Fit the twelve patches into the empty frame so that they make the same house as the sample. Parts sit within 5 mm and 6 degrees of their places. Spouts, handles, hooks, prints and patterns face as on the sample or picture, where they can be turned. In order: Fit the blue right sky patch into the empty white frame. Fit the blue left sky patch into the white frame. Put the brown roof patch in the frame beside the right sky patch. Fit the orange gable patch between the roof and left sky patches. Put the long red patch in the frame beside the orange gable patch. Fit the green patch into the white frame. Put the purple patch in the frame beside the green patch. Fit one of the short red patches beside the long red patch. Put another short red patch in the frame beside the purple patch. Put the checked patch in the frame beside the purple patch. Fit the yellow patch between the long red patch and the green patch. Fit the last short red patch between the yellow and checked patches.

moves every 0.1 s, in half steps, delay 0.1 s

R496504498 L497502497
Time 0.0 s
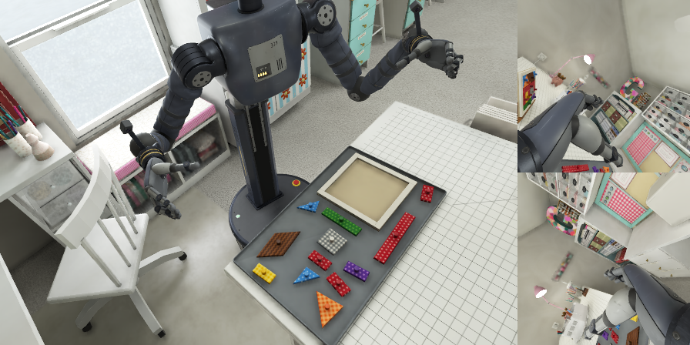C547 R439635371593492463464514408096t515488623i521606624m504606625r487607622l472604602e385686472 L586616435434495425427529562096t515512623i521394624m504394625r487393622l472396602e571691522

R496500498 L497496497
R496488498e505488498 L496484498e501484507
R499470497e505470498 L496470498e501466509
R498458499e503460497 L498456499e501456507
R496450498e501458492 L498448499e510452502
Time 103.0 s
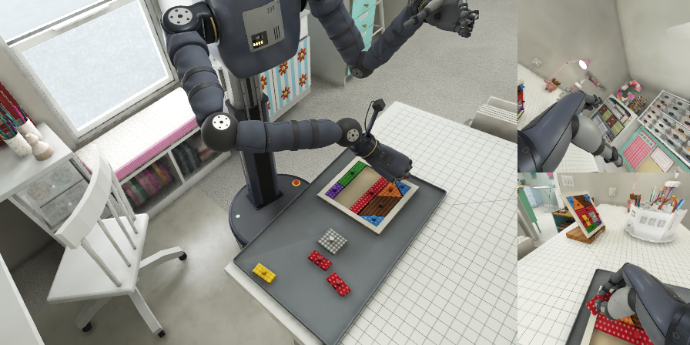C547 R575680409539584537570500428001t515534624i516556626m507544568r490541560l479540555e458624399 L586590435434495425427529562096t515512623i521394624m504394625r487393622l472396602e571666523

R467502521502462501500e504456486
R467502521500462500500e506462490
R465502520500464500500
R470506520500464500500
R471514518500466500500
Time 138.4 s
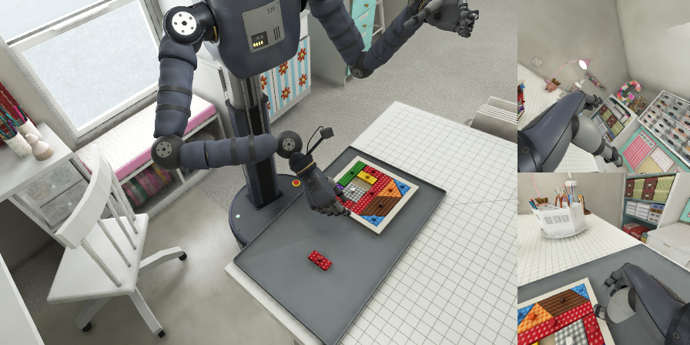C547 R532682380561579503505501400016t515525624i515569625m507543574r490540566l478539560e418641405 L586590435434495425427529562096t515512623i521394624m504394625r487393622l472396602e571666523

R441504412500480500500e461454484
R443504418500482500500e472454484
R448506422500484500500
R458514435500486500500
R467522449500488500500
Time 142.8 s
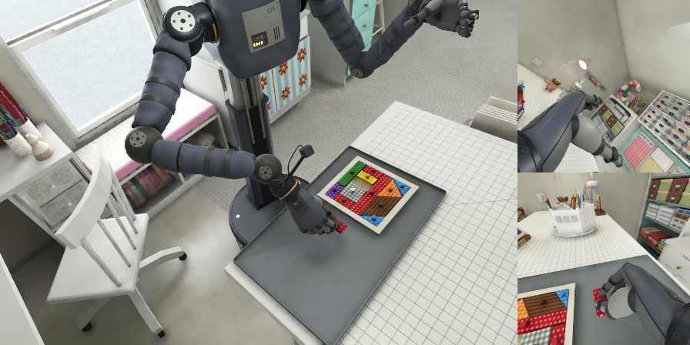C547 R526680372559579516526500403001t515534625i516556626m507543569r490541561l479540556e409630402 L586590435434495425427529562096t515512623i521394624m504394625r487393622l472396602e571666523

R557502591e561544510
R557502591e569544512
R557504591500502500500e574544514
R555508586e577544519
R551514580e575540523
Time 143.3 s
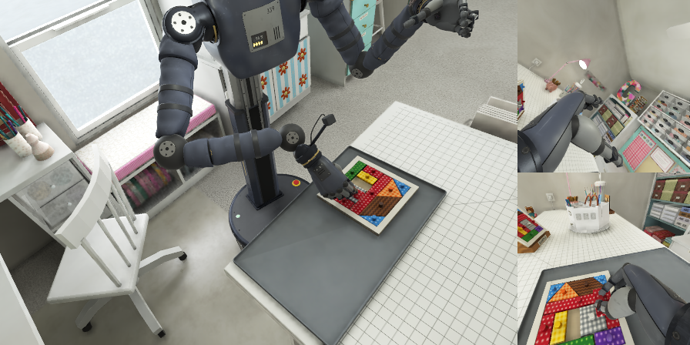C547 R542680397559579515525500403001t515534625i516556626m507543569r490541561l479540556e423641405 L586590435434495425427529562096t515512623i521394624m504394625r487393622l472396602e571666523

R539524562e562536524
R524534541e546530524
R509536519e529522519
R500528504501500498500e519514512
R496518498e514508508
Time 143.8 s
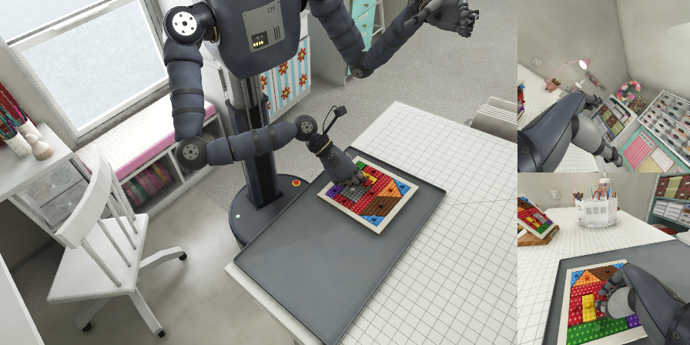C547 R550687409559579515524500403001t515534625i516556626m507543569r490541561l479540556e433649410 L586590435434495425427529562096t515512623i521394624m504394625r487393622l472396602e571666523

hold
hold
R498502499
hold
R499504497500502500500
R499506497t502506498i501495499m500500499l500500499
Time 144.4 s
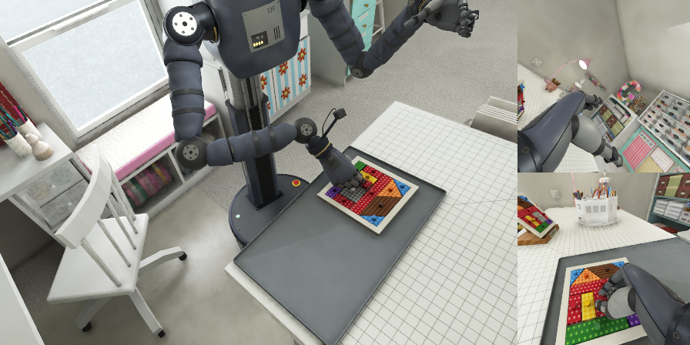C547 R550688409560579515524500403001t515534625i516556626m507543569r490541561l479540556e433650411 L586590435434495425427529562096t515512623i521394624m504394625r487393622l472396602e571666523

R499508497
R498510499
R498510499
R498510499
R498508499
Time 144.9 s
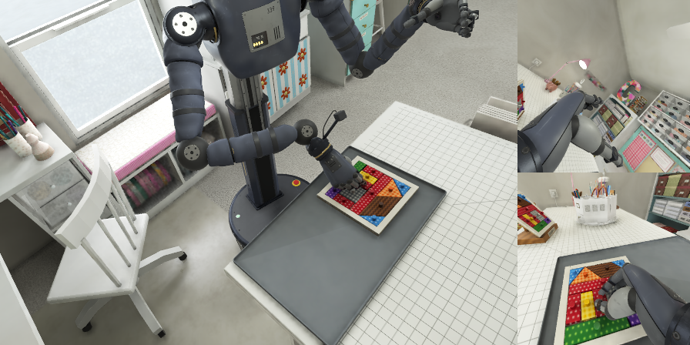C547 R550690409560579514524500403001t516534624i516557626m507543568r490541561l478540555e434651412 L586590435434495425427529562096t515512623i521394624m504394625r487393622l472396602e571666523

R498506499
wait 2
Rt500504499i501496499
Rt500501500i500499500
Rt500499500i500501500
Rt500498500i499502500
Rt500497500i499503500
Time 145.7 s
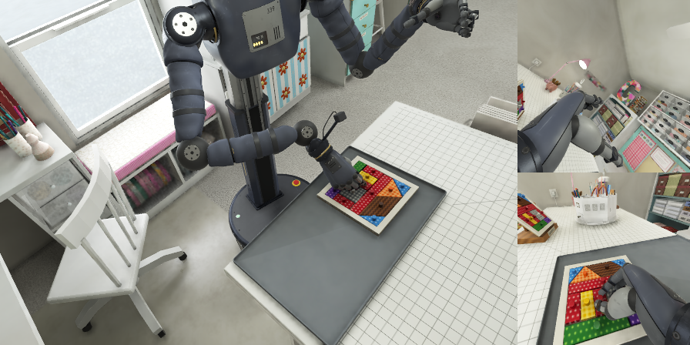C547 R550690409560579514524500403003t516533625i516558626m507543568r490541561l478540555e434651412 L586590435434495425427529562096t515512623i521394624m504394625r487393622l472396602e571666523

Rt500496500i499504500
Rt500491500i499511499m500500502r500500502l500500502
Ri500509499r500499503l501499503
Rm500500502
Ri500502500m500500502r500499503l501499502
Rm499500502r500500502l500500502
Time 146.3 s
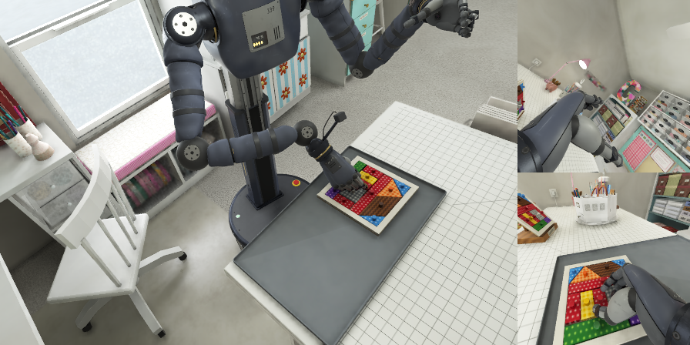C547 R550690409560579514524500403017t515524625i515568625m507543570r490540563l479539557e434651412 L586590435434495425427529562096t515512623i521394624m504394625r487393622l472396602e571666523

Rm499500502r500500502
R498500499m500500502
R498496499t500501500m500500502
R498490499t500502500
R496478498
R491466496
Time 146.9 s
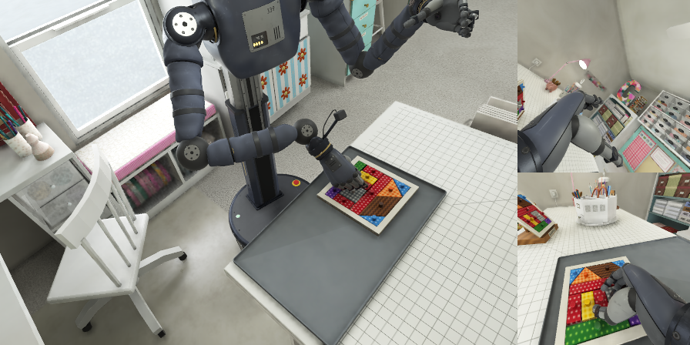C547 R550688410560579515524500403017t515524625i515569626m506543574r490540566l479539559e434651412 L586590435434495425427529562096t515512623i521394624m504394625r487393622l472396602e571666523

R465456490501494498500e479474478
R440452483502486494500e443460472
R417454476503480493500e413452474
R404458475504478491500e399444482
R404460475504478491500e399434488
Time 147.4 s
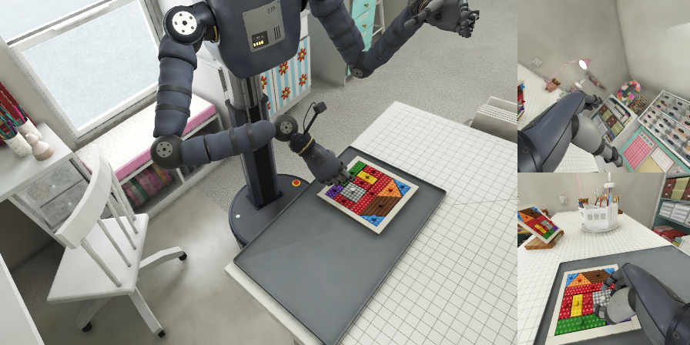C547 R536676406561576522534500406016t516525625i515569626m506543574r490540566l479539559e420642406 L586590435434495425427529562096t515512623i521394624m504394625r487393622l472396602e571666523

R410466477504480491500e406430496
R422472480505482493500e424436501
R436478482504484495500
R452484486502488496500
R465490490502492496500
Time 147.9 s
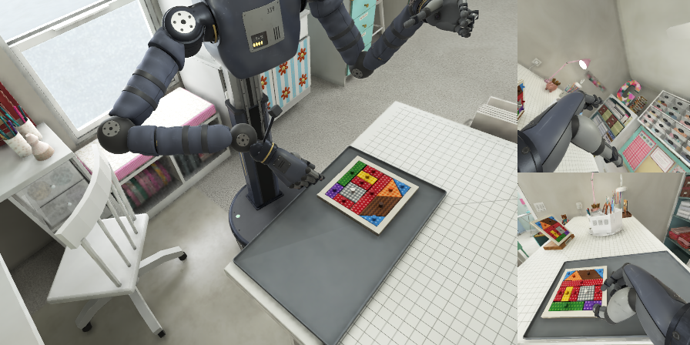C547 R515667401561572534549500413016t516525625i515569626m506543574r490540566l479539559e393624406 L586590435434495425427529562096t515512623i521394624m504394625r487393622l472396602e571666523

R482496492
hold
hold
hold
hold
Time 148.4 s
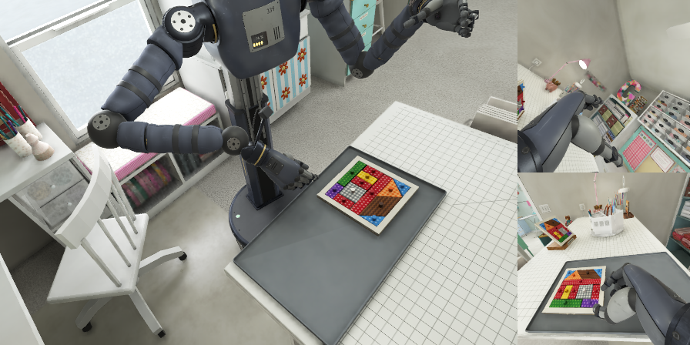C547 R512666401561571536551500414016t516525625i515569626m506543574r490540566l479539559e389619407 L586590435434495425427529562096t515512623i521394624m504394625r487393622l472396602e571666523

hold
hold
R498502499
hold
hold
